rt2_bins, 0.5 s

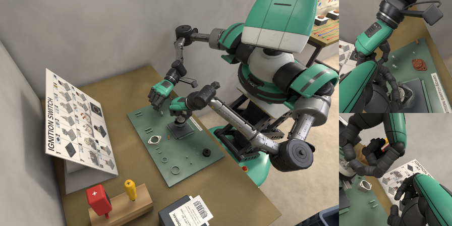R 598 -120 90, 59 14 -79, 65 51 57, 3, tips 18 34 106, 18 60 108, 6 43 74, -10 40 66, -21 39 60. L 522 -30 91, 0 0 -100, -31 95 0, 0, tips 18 -38 106, 20 -52 108, 7 -44 66, -10 -41 60, -22 -41 54. Base. Camera 851 440 745, -34 -58 -74, -87 50 0

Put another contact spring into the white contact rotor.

0 128 128 128 128 128 128 250 128 128 128 128 128 128 128 128 128 128 128 128 128 128 128 128 127 124 128 128 128 255 128 128 128 128 128 128 128 128 128 128 128 128 128 128 128 128 128 128
